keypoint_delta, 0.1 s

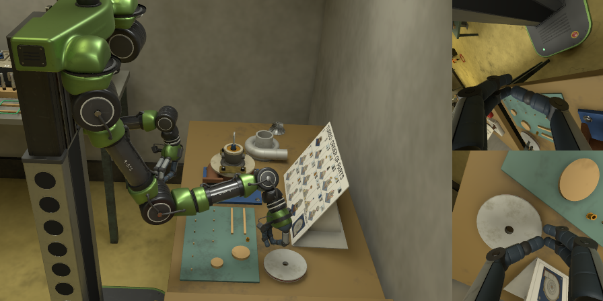R 213 1130 1228, 4 100 -4, -64 6 77, 1, tips 0 15 130, 12 33 147, -12 33 146. L -172 1085 1497, -15 81 -57, 50 56 66, 0, tips 0 -15 130, 12 -33 147, -12 -33 147. Base. Camera 1184, 2 53 85, 100 -4 0

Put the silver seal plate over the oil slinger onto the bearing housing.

R499503484507501532518498528t500500500i500500500m500500500 L503502499500496495505501501t500500500i500500500m500500500 B500500500
